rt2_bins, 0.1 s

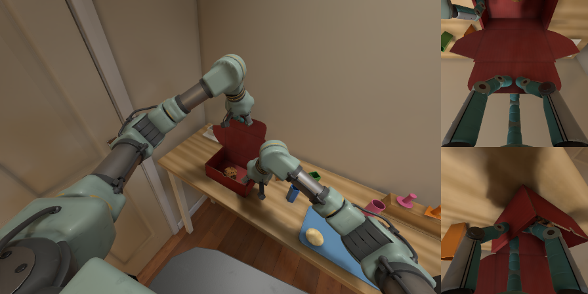R 556 89 74, 33 25 -91, 11 95 31, 21, tips 0 -19 147, 17 9 147, -15 9 147. L 651 166 276, 51 -11 -85, -23 94 -27, 10, tips 0 11 147, 12 -6 147, -13 -7 148. Base. Head 23 41. Camera 105 34 626, 69 29 -66, 39 -92 0

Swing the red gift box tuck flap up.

0 128 128 128 128 128 128 225 128 128 128 127 128 128 129 127 128 128 128 128 127 124 128 255 128 127 128 127 129 128 127 127 128 128 128 128 128 128
